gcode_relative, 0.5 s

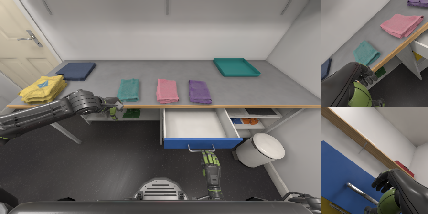R 289 -242 710, 91 0 -42, 42 0 91, 46, tips 15 16 125, 21 77 126, 4 77 125, -13 78 122, -28 80 109. L 441 221 912, 1 -1 -100, -100 8 -1, 44, tips 15 -17 124, 21 -76 126, 4 -77 126, -12 -77 121, -28 -79 109. Base. Head 0 49. Camera 99 0 1356, 66 0 -75, 0 -100 0

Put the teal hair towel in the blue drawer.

T1 G91 G1 X2.4 Y-15.0 Z24.0 A0.0 B18.1 C0.3 S45.9
T2 G91 G1 X0.0 Y0.0 Z0.0 A0.0 B0.0 C0.0 S44.3
